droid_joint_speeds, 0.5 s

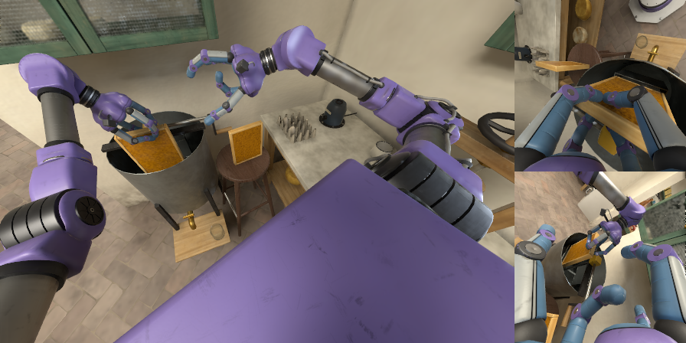R joints 13 76 122 127 -53 58, 573 -241 454, 54 75 -38, 84 -47 27, 195, tips 0 -113 178, 64 0 179, 0 124 172, 26 0 113. L joints 69 -14 40 82 -140 27, 726 -48 285, -16 -50 -85, -67 68 -28, 19, tips 0 19 175, 16 10 173, -3 -19 175, -19 -9 175. Camera 79 -46 721, 47 -37 -80, -62 -79 0

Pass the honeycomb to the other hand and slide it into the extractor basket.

[0.00, 0.01, 0.00, 0.00, 0.01, 0.00, 0.00, 0.000, 0.000, 0.000, 0.000, 0.000, 0.000, 0.000, 0.000, 0.000, 0.000, 0.000, 0.000, -0.09, 0.00, 0.00, -0.14, 0.14, -0.16, 0.98, 0.002, 0.009, 0.009, 0.015, 0.008, 0.014, -0.004, -0.015, 0.015, -0.017, -0.006, 0.016]
